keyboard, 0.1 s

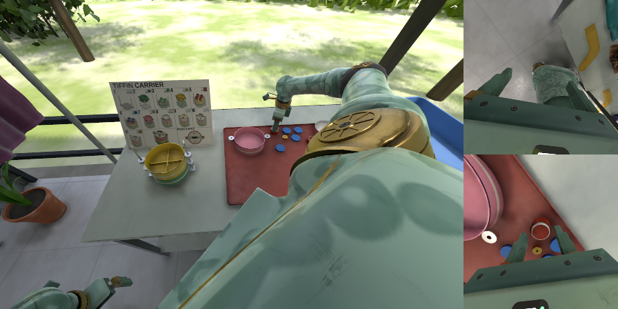R 228 533 612, 0 100 0, 39 0 92, 54. L -357 616 -58, 0 100 0, 65 0 76, 110. Base. Head -50 52. Camera 1385, 0 78 62, 100 0 0

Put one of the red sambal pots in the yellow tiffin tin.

R> f5
